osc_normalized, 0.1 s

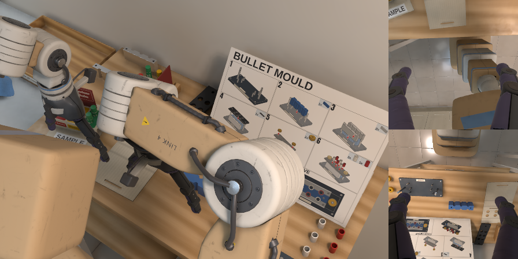R 283 -21 288, 0 0 -100, 0 100 0, 126, tips 0 -74 146, 0 74 147. L 283 200 277, 0 0 -100, 0 -100 0, 126, tips 0 75 146, 0 -74 147. Base. Camera -45 -341 1009, 51 37 -77, 56 -83 -3

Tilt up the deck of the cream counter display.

[0.000, 0.000, -0.072, 0.000, 0.000, 0.000, -1.00, 0.000, 0.000, 0.000, 0.000, 0.000, 0.000, 0.005, 0.001, -0.068, 0.000, 0.000, 0.000, -1.00, 0.000, 0.000, 0.000, 0.000, 0.000, 0.000, 0.000, 0.000, 0.000]
